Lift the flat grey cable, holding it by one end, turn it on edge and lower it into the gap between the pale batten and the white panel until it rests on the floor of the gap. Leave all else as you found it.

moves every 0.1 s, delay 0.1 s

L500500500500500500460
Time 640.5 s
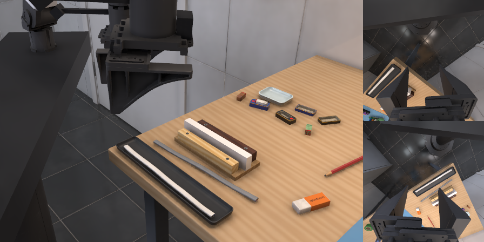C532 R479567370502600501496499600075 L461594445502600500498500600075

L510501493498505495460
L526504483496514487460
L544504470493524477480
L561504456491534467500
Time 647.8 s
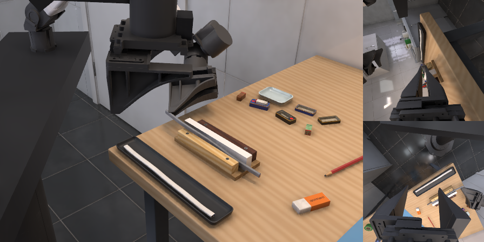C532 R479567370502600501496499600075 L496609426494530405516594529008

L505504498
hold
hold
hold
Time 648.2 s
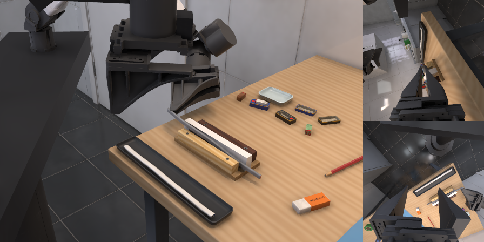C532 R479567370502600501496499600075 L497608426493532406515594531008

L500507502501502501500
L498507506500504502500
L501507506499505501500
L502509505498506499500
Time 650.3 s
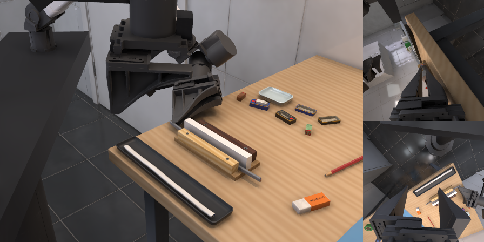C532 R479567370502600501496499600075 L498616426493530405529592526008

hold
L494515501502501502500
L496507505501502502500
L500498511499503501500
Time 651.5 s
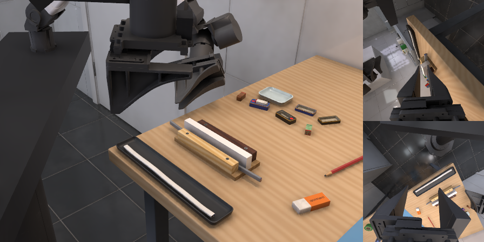C532 R479567370502600501496499600075 L502604436495543410540584537018

L516452506504499485500
hold
hold
hold
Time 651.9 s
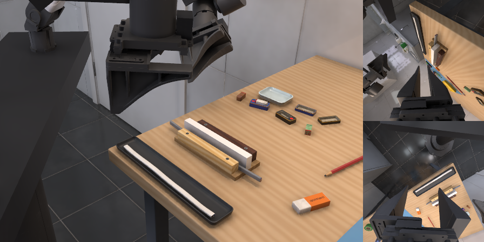C532 R479567370502600501496499600075 L505593437500544410549578539018

L504493504502499497500
hold
hold
hold
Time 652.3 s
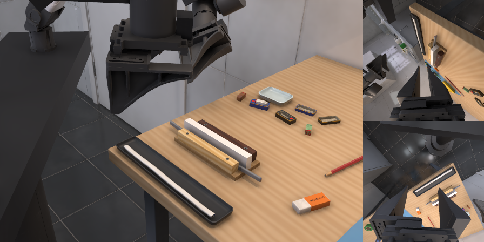C532 R479567370502600501496499600075 L504594437500545411548578540018

hold
hold
hold
hold
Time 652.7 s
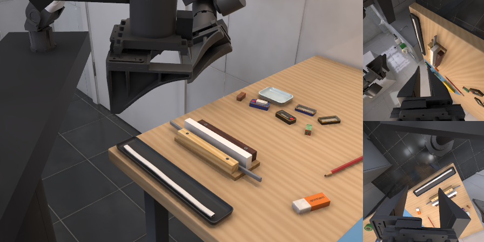C532 R479567370502600501496499600075 L504594437500545411548578540018

hold
hold
hold
hold
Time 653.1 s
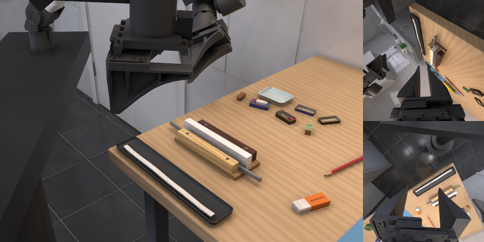C532 R479567370502600501496499600075 L504594437500545411548578540018

done
